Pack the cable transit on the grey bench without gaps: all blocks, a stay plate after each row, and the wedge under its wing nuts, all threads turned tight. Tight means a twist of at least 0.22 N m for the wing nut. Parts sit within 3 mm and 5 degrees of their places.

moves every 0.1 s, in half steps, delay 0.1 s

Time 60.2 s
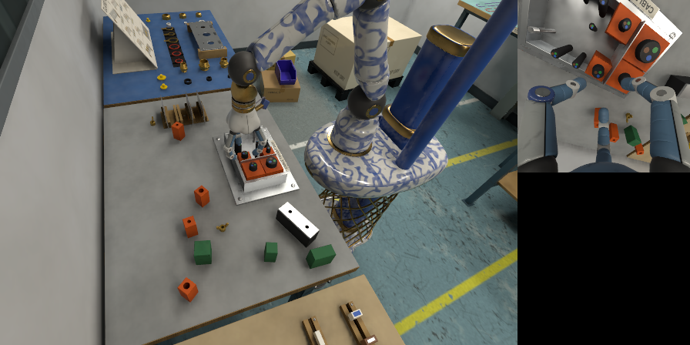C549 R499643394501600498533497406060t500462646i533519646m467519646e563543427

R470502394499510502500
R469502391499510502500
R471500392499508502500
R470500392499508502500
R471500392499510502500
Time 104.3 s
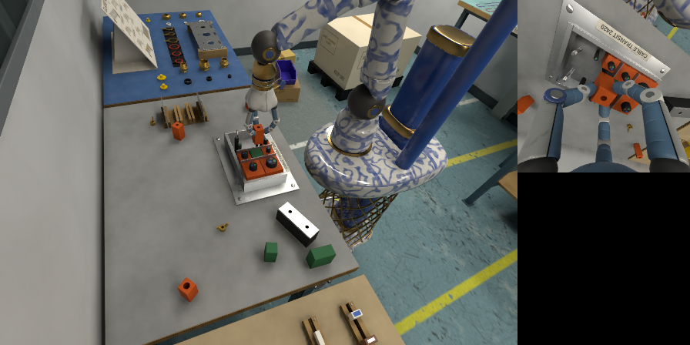C549 R511639416499600498533499406029t500479646i520511646m480512647e581538432

R500518500
R500518500
R500520500
R500524500
R500526500
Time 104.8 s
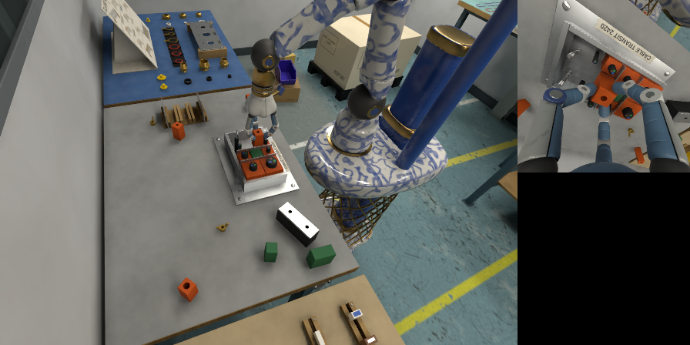C549 R511644416500600498533499406029t500479646i520512646m480512646e578539431

R502520501
R502514501
R500508500
R500506500
hold
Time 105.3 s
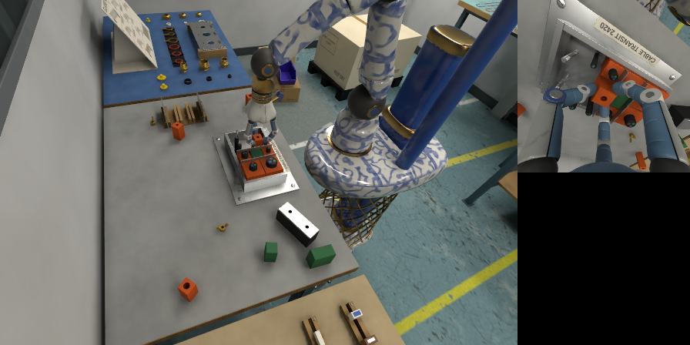C549 R511649416499600498533499406029t500479645i520512646m480512646e576539431

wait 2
R500498500t500501499i495499498m505498498
Rt500500499i499500500m501500500
R500498500t500499500i501500500m499501500
R500498500t500499500i501501500m499501500
R500496500t500498501i502501500m498501500
R500494500t500497500i502502499m498501499
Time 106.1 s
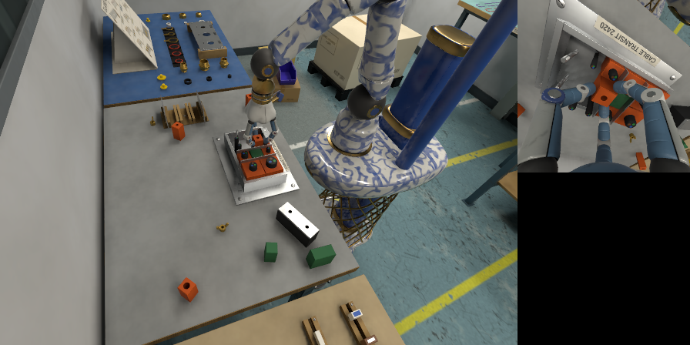C549 R511649416499600498533499406033t500478645i522512647m478513647e576539431

R500488500t500494501i504503500m496503500
R500480500t500494501m496502500
R500474500m497501500
R500472500t500497500
R500482500i501500500
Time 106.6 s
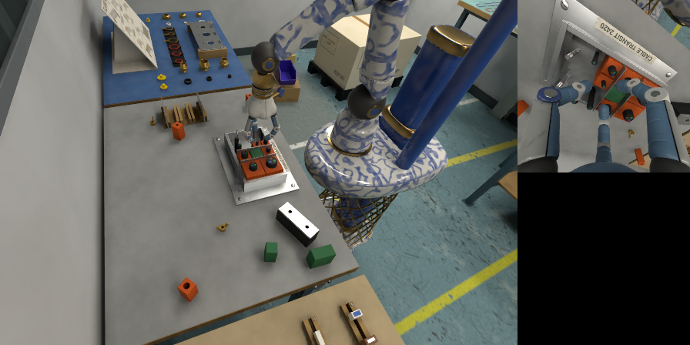C549 R511644416499600498533499406043t500471647i526515647m474515647e578539431

Rt500499500
hold
hold
R497500521
R495500545t500497500i502501500m497502500
R492500573t500496500i503502500
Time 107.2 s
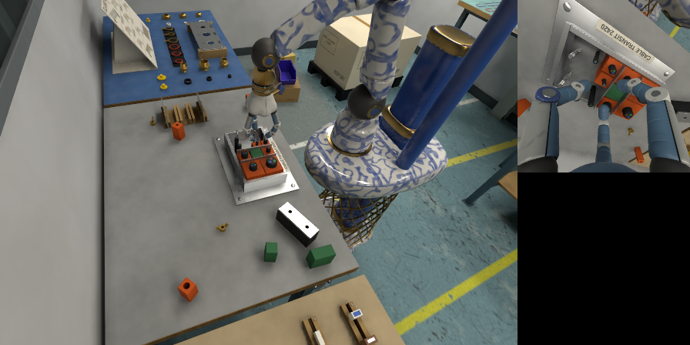C549 R511643418499600498533499406045t500470647i526515647m474515646e579538432

R490500593502500501500i503502500m497502500
R489500606
R488500608503498499500
R487500610
R489500611
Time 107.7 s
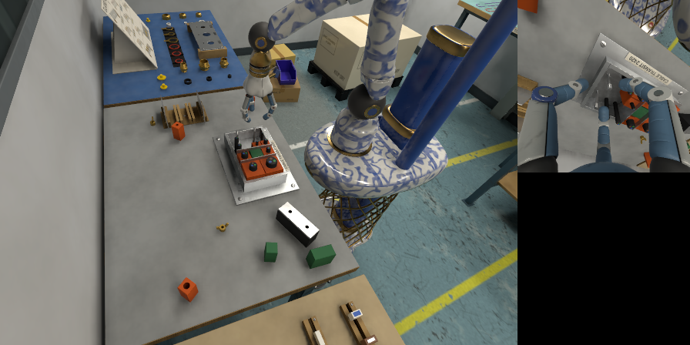C549 R508643441499600498534499406052t500466647i529517647m471517646e577539435

R488500612
R489500611503500499500
R489504611
R489508606504498500500
R491520591
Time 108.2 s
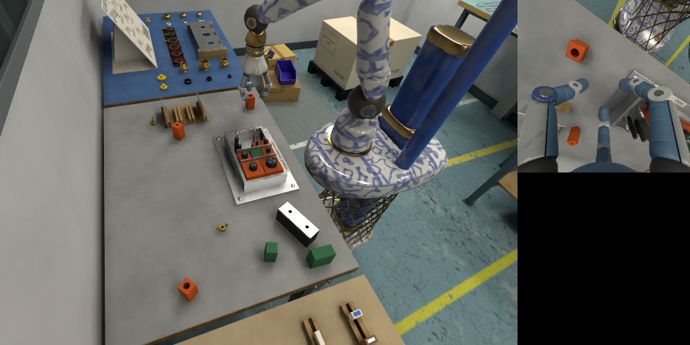C549 R505643471500600498534498406052t500466647i529517647m470517646e568541441

R493530567
R496532537
R498526512
R500516500
R501510498
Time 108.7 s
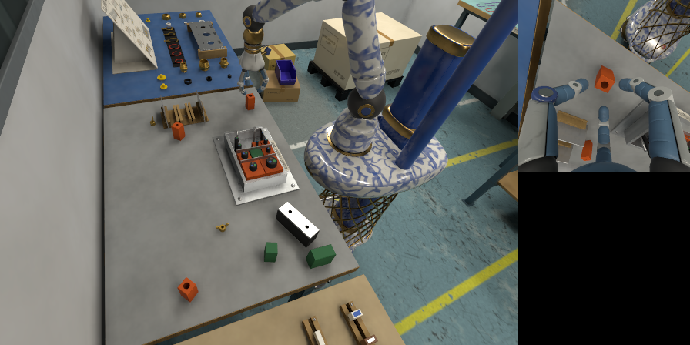C549 R503650486500600500535500406052t500466647i529517647m470517646e560545446

hold
R498500499
hold
hold
R502518497500496500500
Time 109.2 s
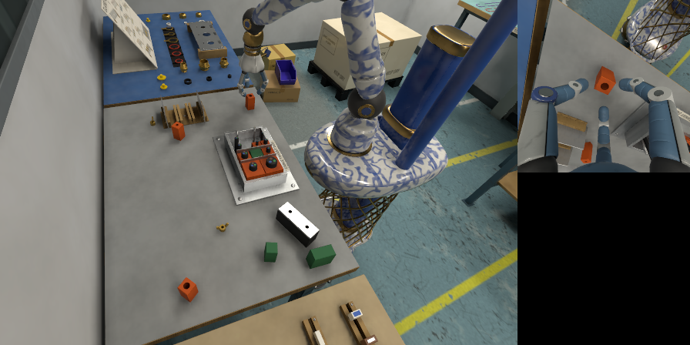C549 R503651486500600500535500406052t500466647i529517647m470517646e559545447

R501534494500490500500t500503500i498498500m502499500
R500536496t500505500i496497500m504498500
R501530498t500505500
R502518501t500505500i495498500m504498500
Rt500505500i495498500m504498500
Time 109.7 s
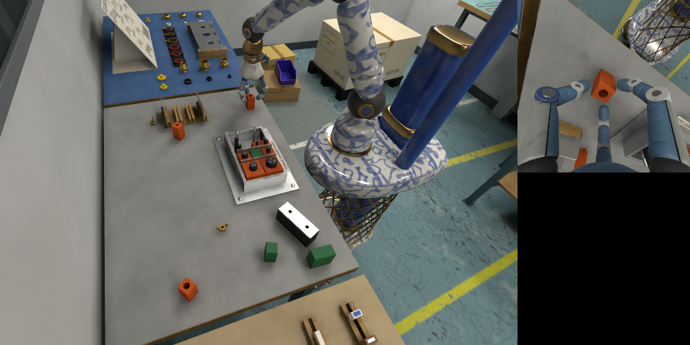C549 R503658485500600500539500408045t500470647i527515647m473516646e556547448

Rt500505500i495498500m504497500
Rt500505500i496497500m504497500
Rt500505500i496497500m504497500
Rt500505500i495497500m504498500
Rt500502499i497499499m503499499
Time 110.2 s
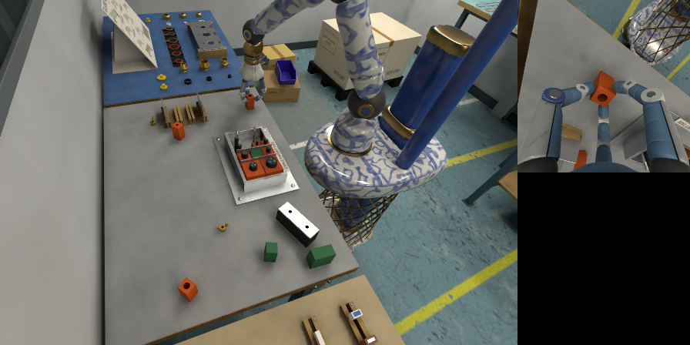C549 R504659485500600500539500408034t500476647i522512647m478513647e556547448

Rt500504498i493496497m507497497
Rt500505497i491495495m509495496
Ri491496496
R500496500m508496497
R500482500
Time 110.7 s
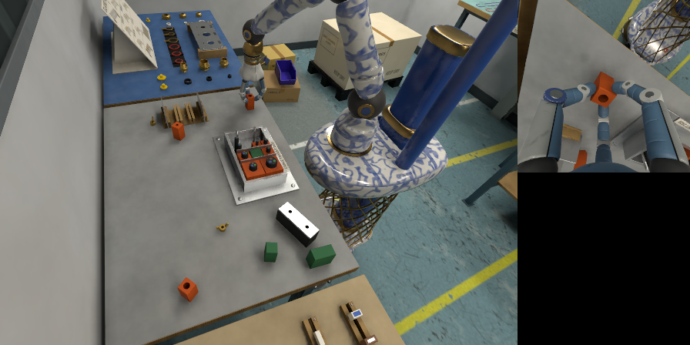C549 R504659485500600500539500408029t500479646i520511646m479511646e556547448

R500462500m508497497
R499434497
R498414495
R497406476
R495412451498502499500m508497497
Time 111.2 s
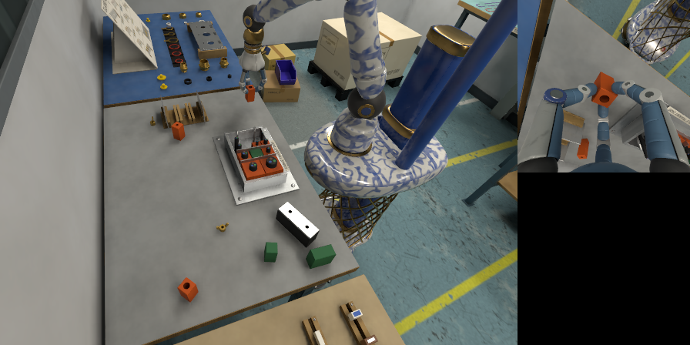C549 R503649485500600500539500408028t500480645i520511646m479511646e562544446

R492438423t500501500
R491466401t500501500i493498497
R490486389498502499500i493498497
R490496389
R489500389498502499500
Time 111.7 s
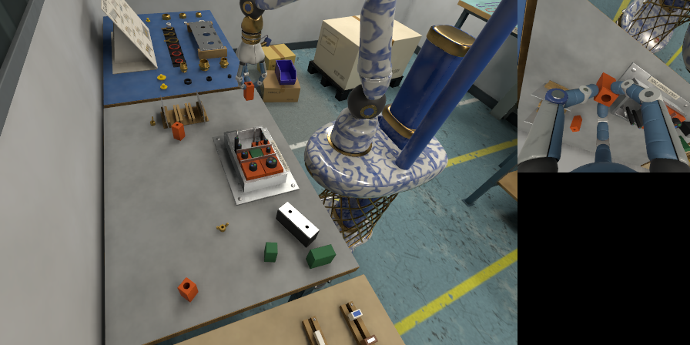C549 R502632464500600500538500407025t500483645i519509646m479510646e573540439

R490502389m507498497
R490500389
R490500389500502500500
R489500389
R489500391497502501500
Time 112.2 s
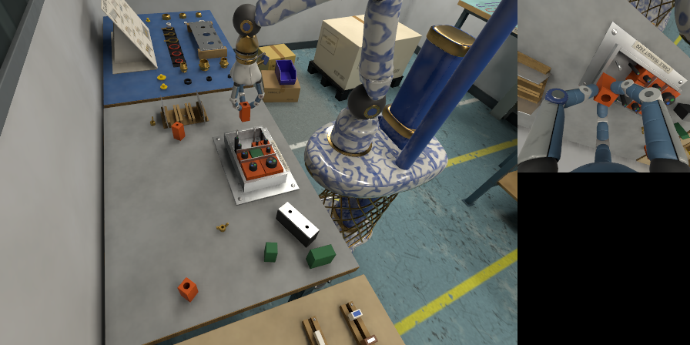C549 R500632437500600500537500407025t500483645i520509646m479509646e574540434

R492504402
R494508419
R496512450m507499498
R498516478
R500512496
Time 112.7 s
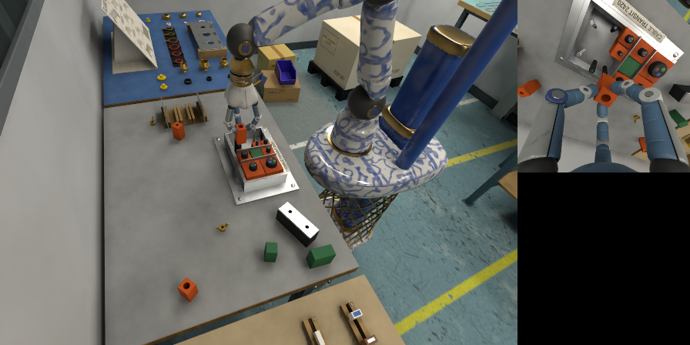C549 R497633412500600501535500406025t500483645i519509646m479509646e570541429

R500508500
hold
hold
hold
R500500504502504501500
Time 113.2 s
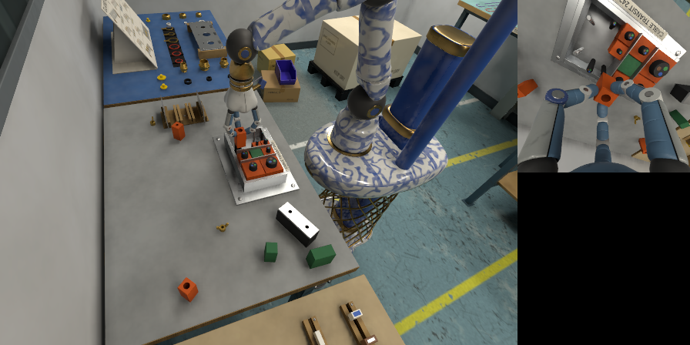C549 R497636411500600500535500406025t500483645i519509646m479509646e569541428

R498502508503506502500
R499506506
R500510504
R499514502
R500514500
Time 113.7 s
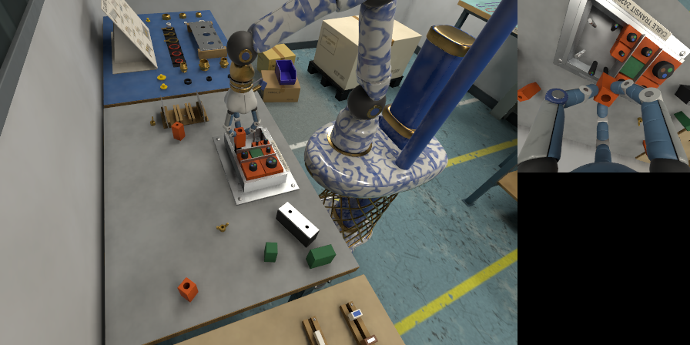C549 R497638412499600501533502406025t500483645i519509646m479509646e569541428

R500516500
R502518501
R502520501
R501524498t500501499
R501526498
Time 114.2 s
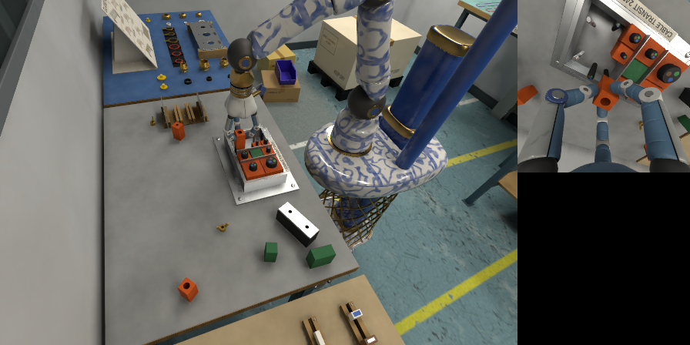C549 R497642412499600501533502406025t500482645i519508645m479509646e567542428

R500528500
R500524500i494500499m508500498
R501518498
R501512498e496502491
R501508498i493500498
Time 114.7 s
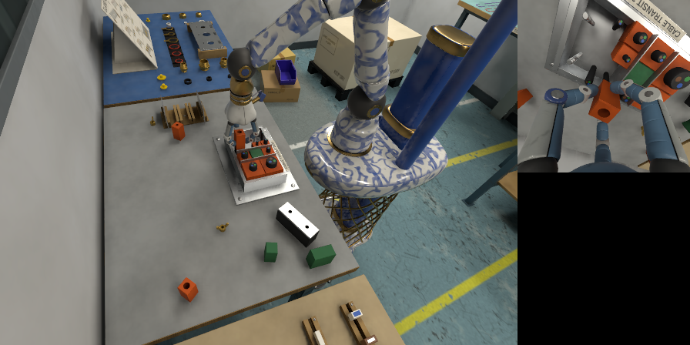C549 R497647412499600501533502406025t500482644i519508645m479509646e564543427

hold
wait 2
Rt500501500i497500499m504500499
R500502500t500501500i500500501m501500500
Rt500499500i501501500m499501500
R501500498t500498500i501501500m499501500
